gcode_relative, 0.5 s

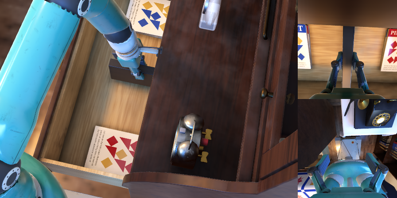R 439 8 965, 0 0 -100, 0 -100 0, 96. L 252 596 594, 25 0 -97, 0 -100 0, 24. Camera 361 126 1717, -6 33 -94, 98 22 2

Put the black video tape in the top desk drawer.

T2 G91 G1 X0.1 Y0.0 Z-10.7 A0.0 B0.0 C0.0 S0.1
